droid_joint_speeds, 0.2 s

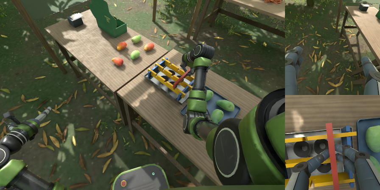R joints 27 25 94 23 -87 124, 613 -468 140, 6 -23 -97, -87 -48 6, 6, tips 0 -12 144, 12 11 146, -12 11 146. L joints 41 -10 141 56 -91 69, 471 384 244, 77 28 -57, 34 -94 0, 126, tips 0 75 145, 12 -74 147, -12 -74 147. Torso joints 665. Base. Head -16 57. Camera 101 -20 808, 53 -15 -84, -27 -96 0

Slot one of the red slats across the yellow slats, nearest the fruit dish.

[0.00, 0.00, 0.00, 0.00, 0.00, 0.00, 1.00, 0.000, 0.000, 0.000, 0.000, 0.000, 0.000, 0.000, -0.005, -0.005, 0.00, 0.00, 0.00, 0.00, 0.00, 0.00, 0.00, 0.000, 0.000, 0.000, 0.000, 0.000, 0.000, 0.000, 0.000, 0.000, 0.000, 0.000, 0.000, 0.00, 0.00, 0.00]
